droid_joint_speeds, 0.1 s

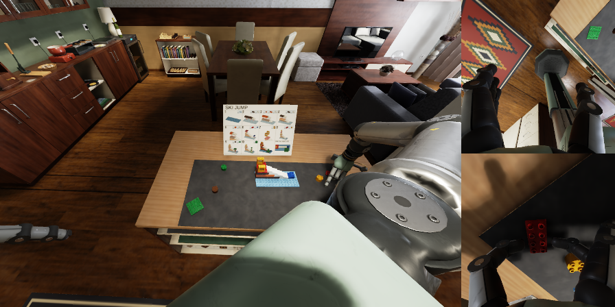R joints 81 93 -127 62 -47 21 -50, 222 -775 19, 2 1 -100, -44 90 1, 40, tips 0 -30 129, 23 100 131, 0 28 130, -23 101 131. L joints -10 135 41 137 -66 45 -103, 351 249 418, 0 0 -100, 0 -100 0, 126, tips 0 76 145, 23 -74 147, 0 -74 147, -23 -74 147. Torso joints 817. Base. Head -33 48. Camera 119 -45 723, 56 -36 -74, -54 -84 0

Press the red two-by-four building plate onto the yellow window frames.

[-0.03, 0.02, -0.03, 0.11, 0.12, -0.15, 0.01, 0.69, 0.000, 0.015, 0.003, 0.000, -0.002, 0.012, 0.000, 0.000, 0.000, 0.000, -0.013, 0.012, 0.01, -0.01, 0.00, 0.01, -0.01, 0.01, 0.00, 0.00, 0.000, 0.000, 0.000, 0.000, 0.000, 0.000, 0.000, 0.000, 0.000, 0.000, 0.000, 0.000, -0.001, 0.000, 0.000, 0.00, 0.00, 0.00]
